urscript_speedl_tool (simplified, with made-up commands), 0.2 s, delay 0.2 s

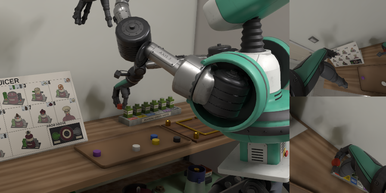R -84 535 1716, 1 100 0, -65 0 76, 22, tips 15 29 124, 23 67 125, 6 65 125, -10 43 55, -22 42 51. L -164 144 1415, 0 100 0, 88 0 -48, 96, tips 15 12 123, 21 -106 124, 4 -106 125, -13 -107 122, -28 -104 102. Base. Camera 637, 1 27 96, 100 -4 0

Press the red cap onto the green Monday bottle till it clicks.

right: speedl(in_tool([-0.077, 0.040, 0.011, 0.00, 0.00, 0.00]), a=5)
right: rq_move(237)
right: set_thumb([0.000, 0.020, -0.005])
right: set_index([0.000, -0.010, 0.000])
right: set_middle([-0.004, -0.011, -0.002])
right: set_ring([0.000, 0.000, 0.000])
right: set_little([0.000, 0.000, 0.000])
left: speedl(in_tool([0.000, 0.000, 0.000, 0.00, 0.00, 0.00]), a=5)
left: rq_move(0)
left: set_thumb([0.000, 0.000, 0.000])
left: set_index([0.000, 0.000, 0.000])
left: set_middle([0.000, 0.000, 0.000])
left: set_ring([0.000, 0.000, 0.000])
left: set_little([0.000, 0.000, 0.000])
set_base([0.000, 0.000, 0.00])
